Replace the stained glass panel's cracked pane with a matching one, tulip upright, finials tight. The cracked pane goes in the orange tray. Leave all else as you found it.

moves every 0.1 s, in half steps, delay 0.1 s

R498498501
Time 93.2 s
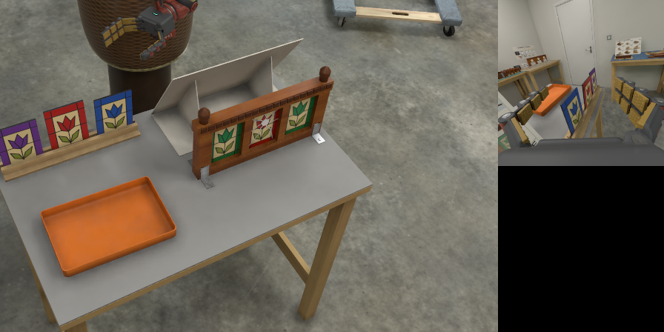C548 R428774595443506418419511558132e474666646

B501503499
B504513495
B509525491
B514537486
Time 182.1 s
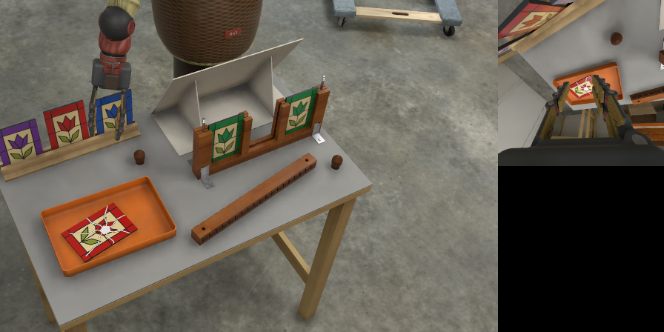C548 R421786535483592466593527525050e464659639

R471474557531416560500
R472476559533416560500
R472476559537416558500
R472478559540416555500
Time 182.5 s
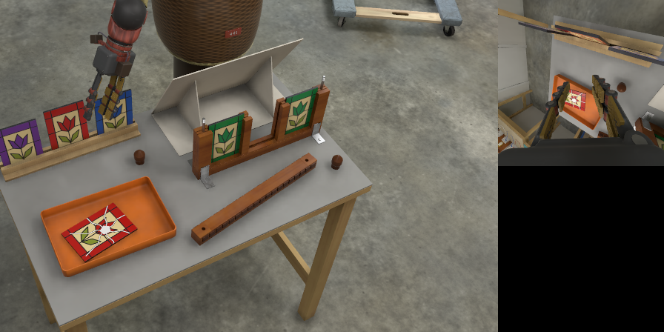C548 R414781547462588470537544582050e468654645

R472480559542418554500
R470482560543420553500
R472482559543422551500
R476484548536436541500
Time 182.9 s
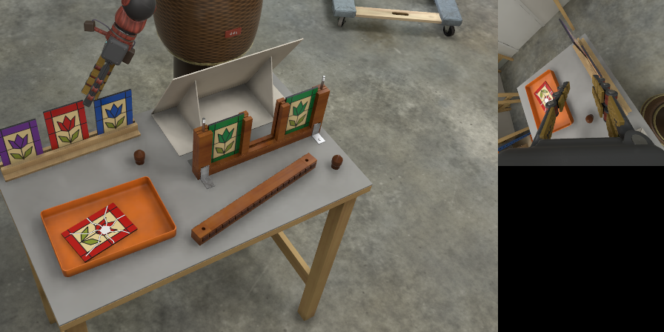C548 R409778557450581470480522595050e470650652

R484488538528454529500
R492492521516474517500
hold
hold
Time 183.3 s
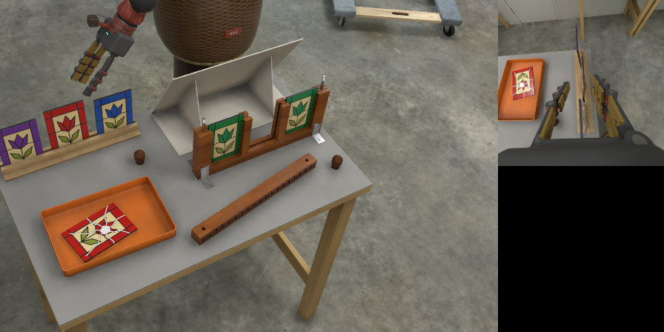C548 R406776563445577468450500587050e470649655

hold
hold
hold
R500496504
hold
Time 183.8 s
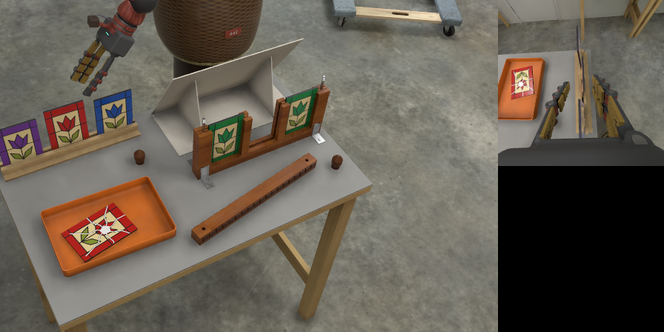C548 R406776563445577468451500587050e470649655

hold
hold
R484512498498500501486
R466530493497500499500
R453548488497500497500
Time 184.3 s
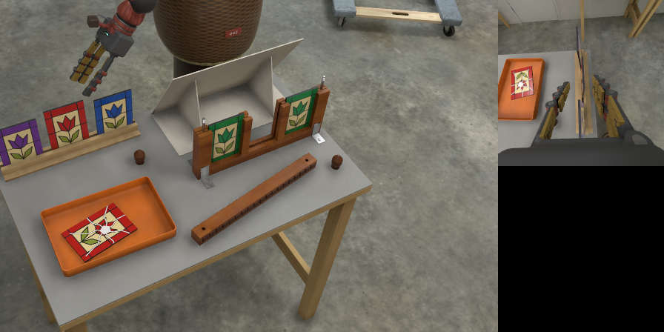C548 R402779562445577468451501587050e468652653

R451552484495498498500
R459554486
R468550488
R477544488
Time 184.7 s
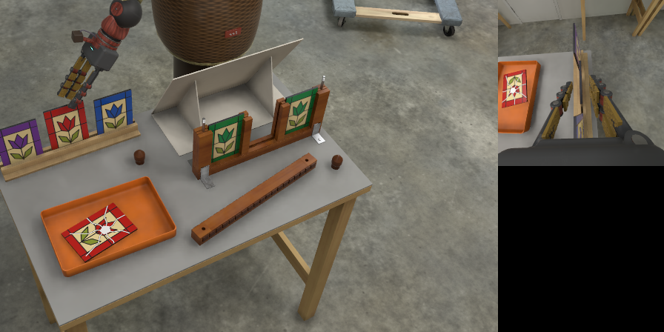C548 R394790559446577466450503587036e462662648

R483536490
R489520494
hold
hold
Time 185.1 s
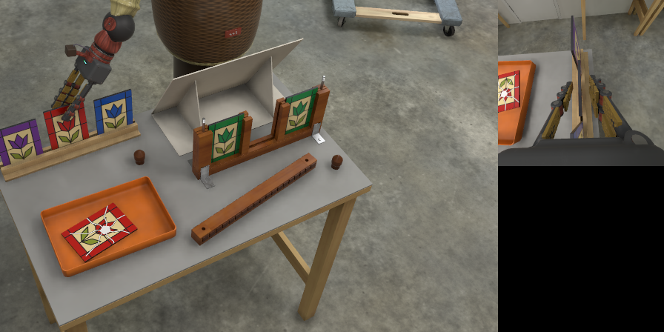C548 R390796556446577466450503587036e460667646

R502496505
hold
hold
hold
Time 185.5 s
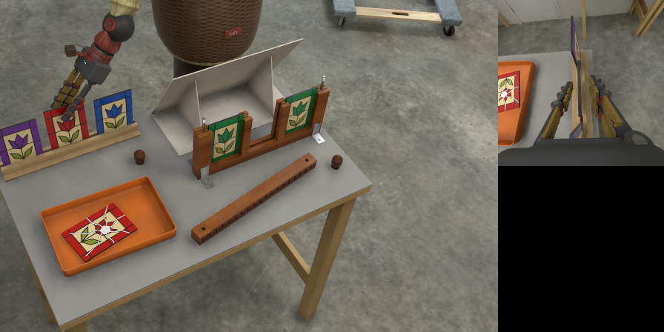C548 R391796557446577466450503587036e460667646

R500498500
hold
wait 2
R503496503500500500464
hold
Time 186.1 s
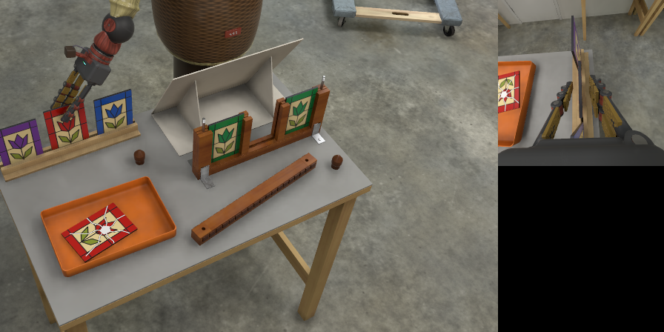C548 R390797556446577466450503587036e460667645

hold
R502498504
hold
hold
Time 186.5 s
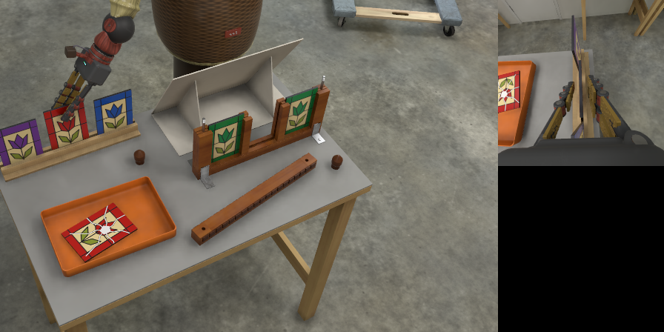C548 R391797556446577466450503587021e460668645

hold
hold
hold
hold
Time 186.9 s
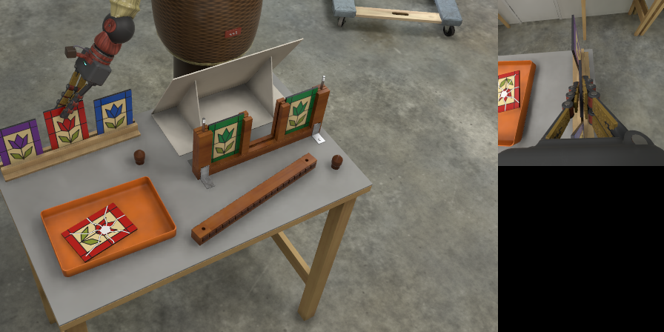C548 R391797556446577466450503587006e460668645

hold
R502494505
hold
hold
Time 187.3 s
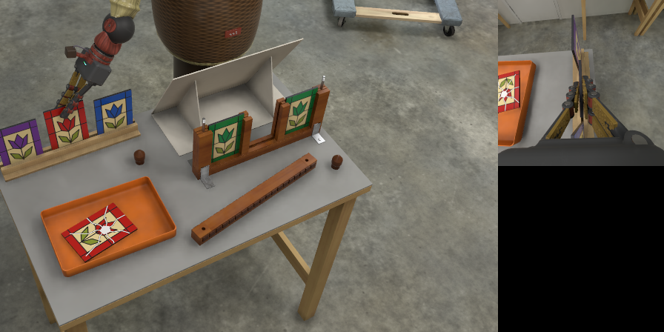C548 R391797556446576466450504587005e460668646

hold
hold
R500478504500500500500e500494500
R500458504
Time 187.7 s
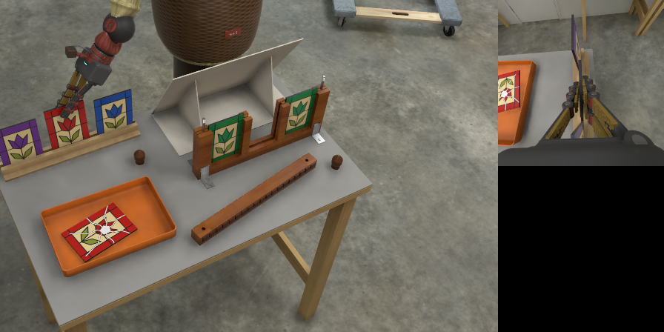C548 R391795556446577466450504587005e460667646

R498436505
R500424504
R500412504
R499402503
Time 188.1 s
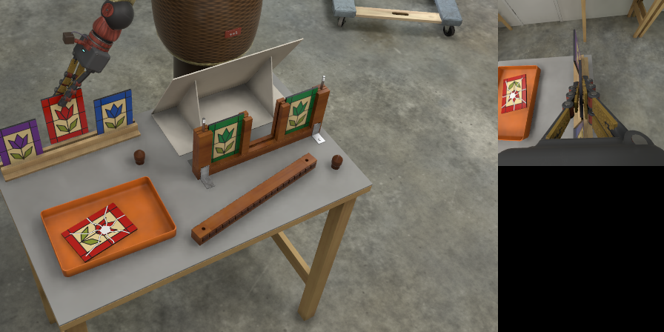C548 R391780557446577466450503587005e462656649

R497398503
R497396503
R498396505
R500394504
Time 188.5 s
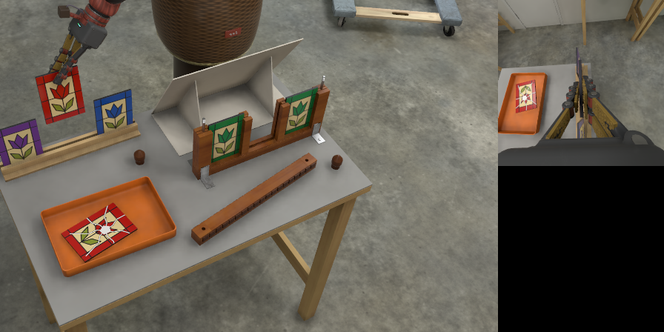C548 R390762558446577466450503587005e463642654

R506396504
R520398504
R542406505
R564416506
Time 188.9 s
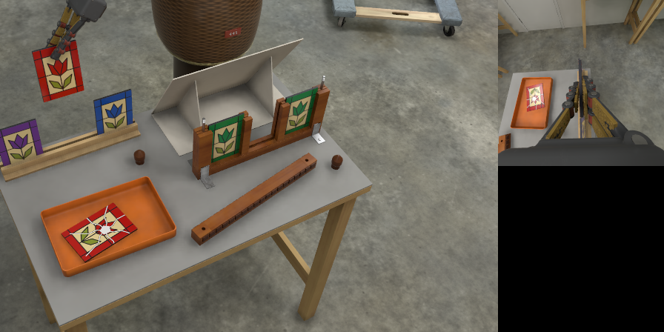C548 R396741558446577466450503587005e468630661

R584428506
R596436503
R603444504
R605450504
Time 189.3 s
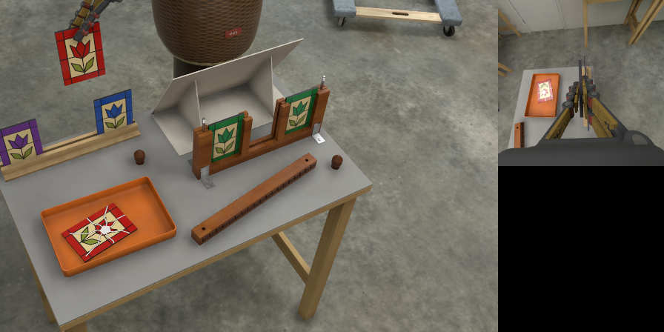C548 R415729559445577466451503587005e477624669

R605458505502500499500
R608466506
R613476507
R614482506
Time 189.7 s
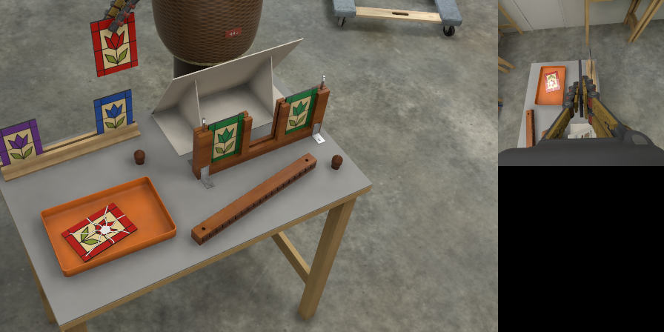C548 R434723559445577467451502587005e484621674

R614490506
R617494507502498499500
R617496507
R617496507
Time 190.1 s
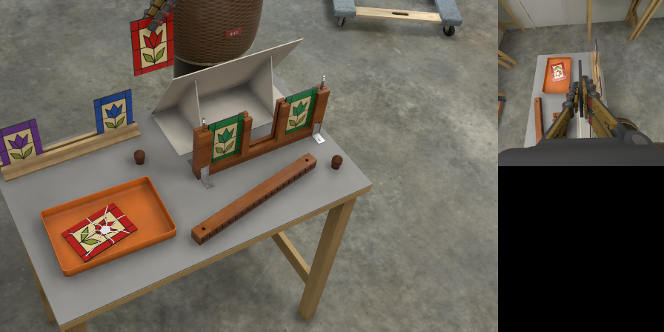C548 R457722560445577467450502587005e491620676

R617498507500500500500
R617500507
R614504506502500499500
R613512507
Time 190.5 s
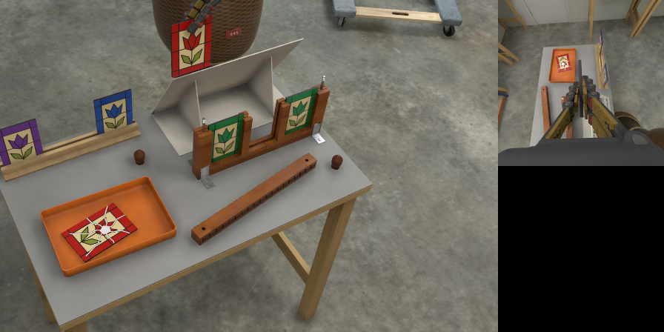C548 R481723560444576467450501587005e498621674

R608522506
R605530505
R604538506
R600548508
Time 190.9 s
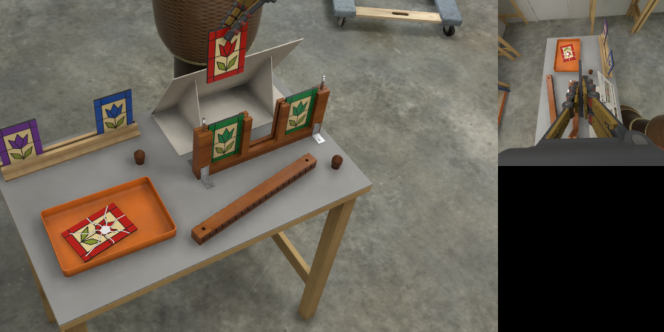C548 R503729561444577468450501587005e506624668

R597554507500500500500
R593558507
R583560504502500499500
R568560505
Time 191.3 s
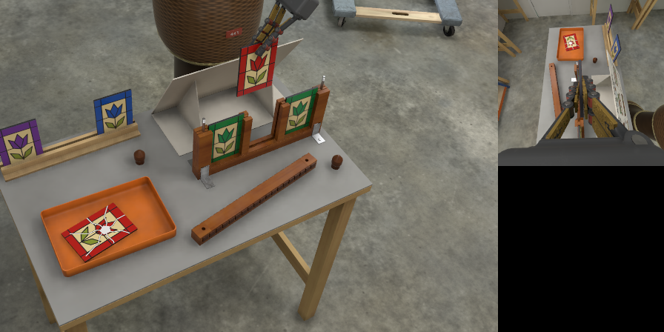C548 R524743561444576468451500587005e517631661

R543554503
R519544503
R502524504
hold
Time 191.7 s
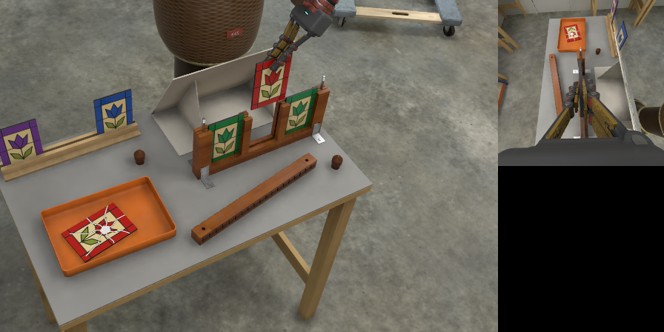C548 R529751562444576468451500587005e522636657

R496496502
hold
hold
hold
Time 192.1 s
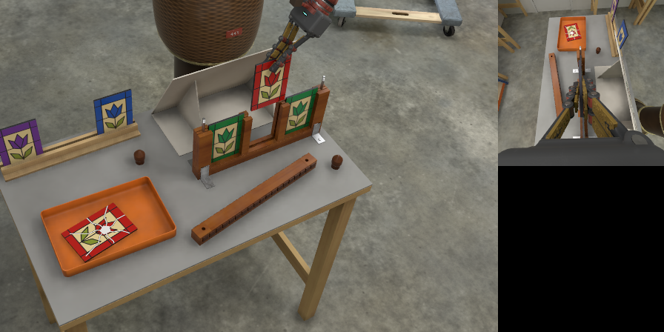C548 R528751562444577468450500587005e522636657

R496496500
R495496498
R495496498
hold
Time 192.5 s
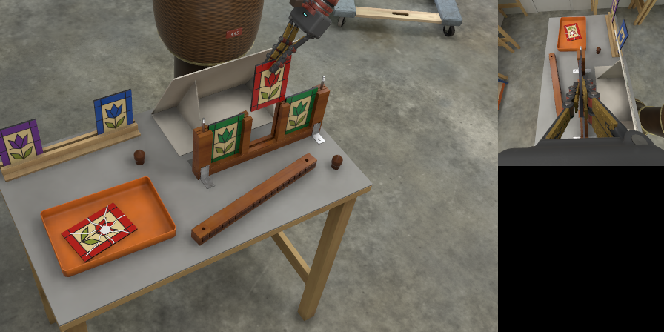C548 R528751561444577468450500587005e522636657

R496496502
R496496502
R496498502
R495506502
R493516503
R493524503
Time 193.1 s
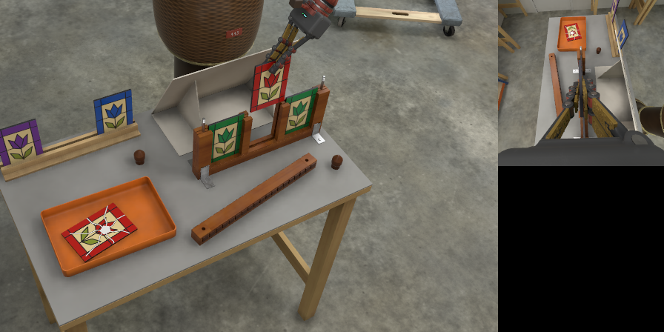C548 R528753561444577468450500587005e522637656

R495522502
R497512503
R499502503
hold
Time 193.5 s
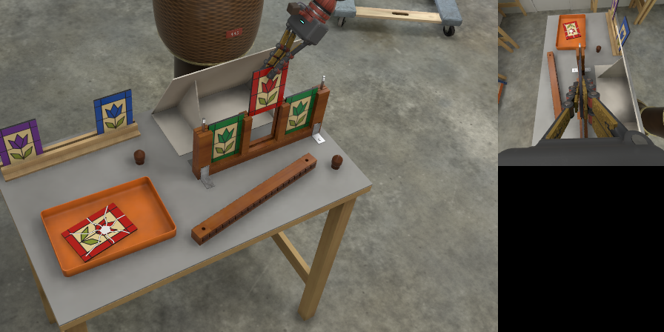C548 R527757561444576468450500587005e523639655

hold
R499522503
R498552501
R496574502
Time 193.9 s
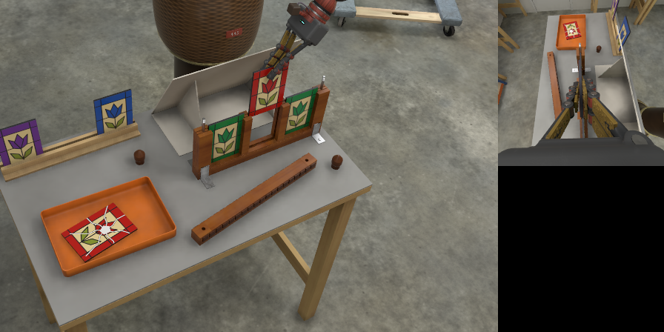C548 R527760561444576468451500587005e525641653

R498576501
R497576503
R498576505
R497570503
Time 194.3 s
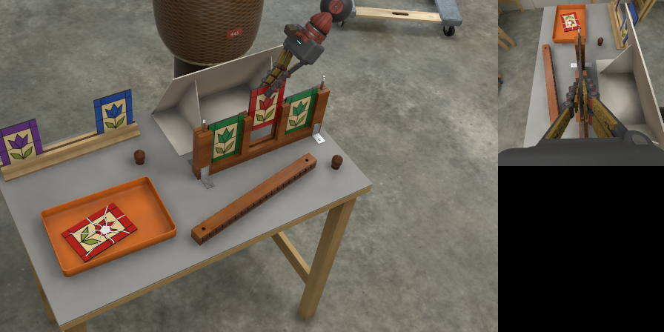C548 R528777561444576468450500587005e528650647

R497566503
R499548503
R499526503
R497514503
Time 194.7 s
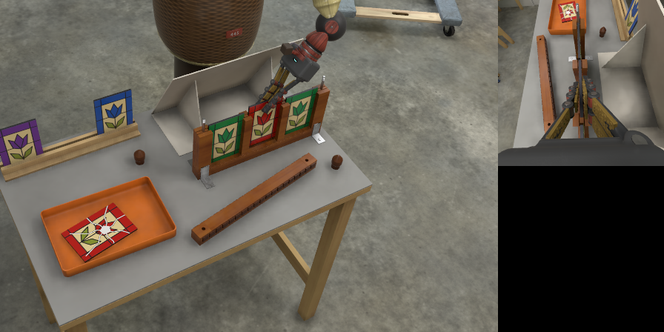C548 R528789561444576468450500587005e531657643

R497512503
R499508503
hold
hold
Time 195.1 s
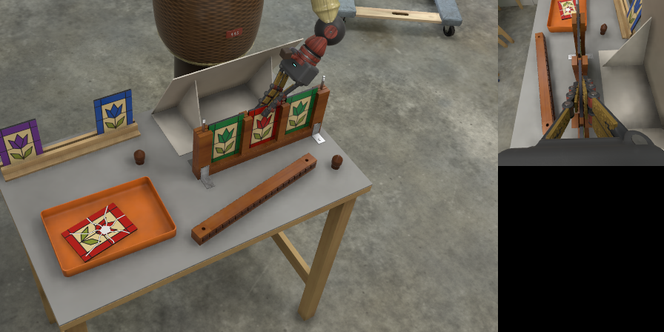C548 R528791561444577468450500587005e531658642

R497502503500500500524
hold
hold
hold
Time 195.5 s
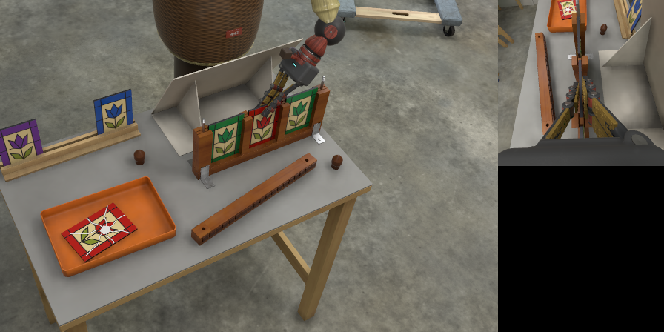C548 R528792561444577468450500587009e531658642

hold
hold
hold
hold
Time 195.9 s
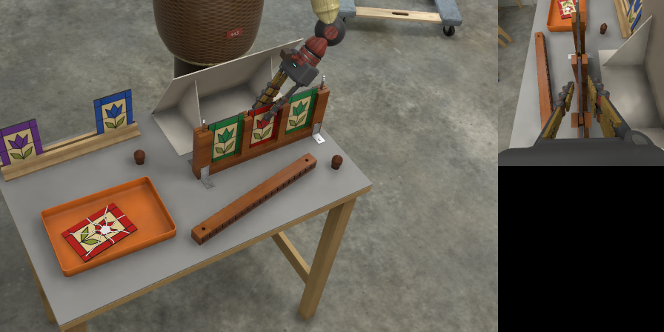C548 R528792561444577468450500587030e531658642

hold
hold
R502484504
R508468507
R513452510
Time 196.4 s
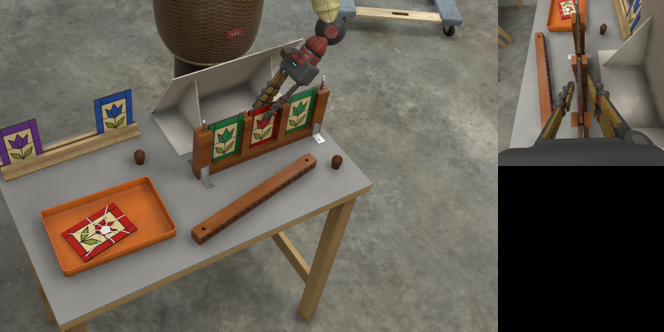C548 R529789562444576468450500587030e531656644

R516442512500500500540
R520430506500500500540
R519424494500500500540
R511434462500498500540
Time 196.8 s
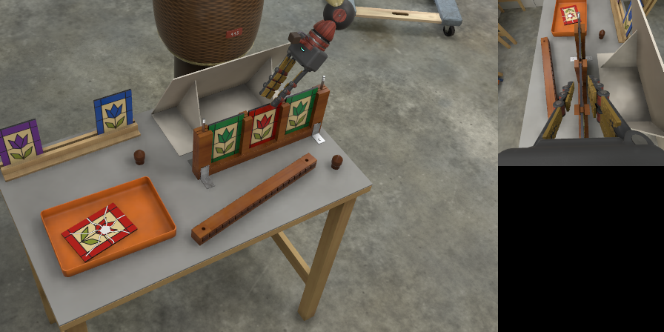C548 R533775562444576467450501586036e530649649

R502450431500494500540
R497474414499492503537
R495494410499492503500
R495522421497492503500
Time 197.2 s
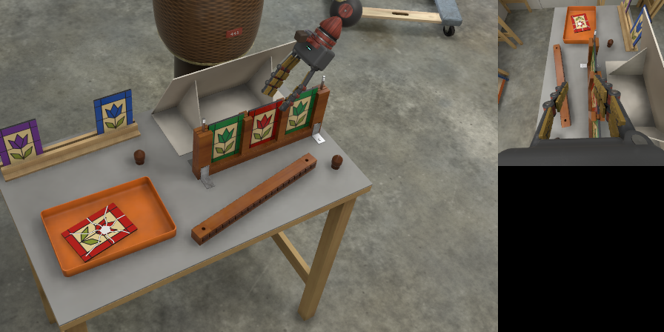C548 R533770547445576465446500584065e530651642

R497546434496490502500
R498572446496490502500
R496586451496490502500
R497596455495490502500
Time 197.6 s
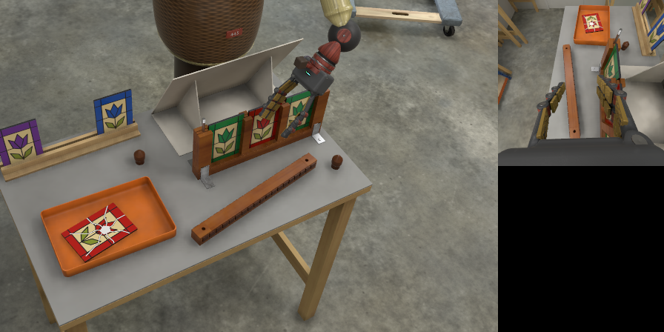C548 R533784534446575461441500581072e532664633

R497596455495490502500
R497594455496490502500
R496590458496490502500
R495576465
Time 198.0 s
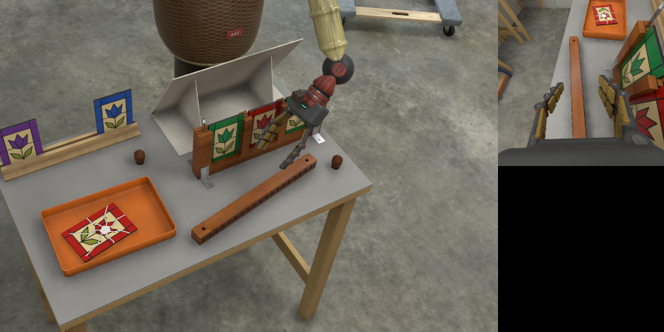C548 R533803524446573457437499577076e535681624

R497554475497494499500
R499526487
hold
Re498532505
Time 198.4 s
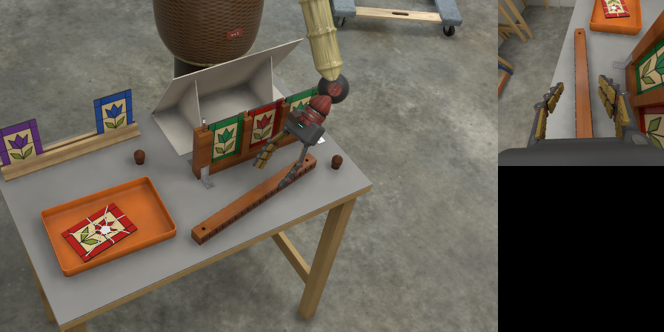C548 R532811521448572455435500576076e535688622

R499496503
hold
R497502499
R485520491
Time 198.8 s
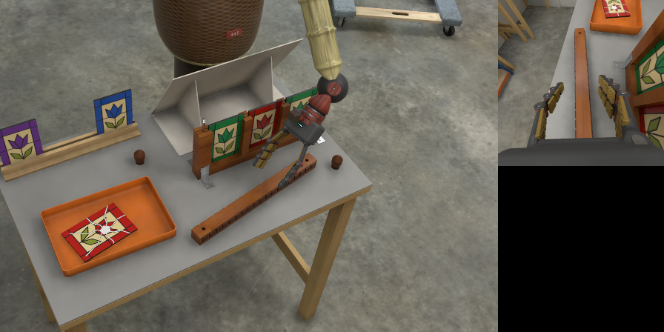C548 R533811521448572455435500576076e535689622

R472540482
R463554475
R464554474498498501460
R476548485498498501460
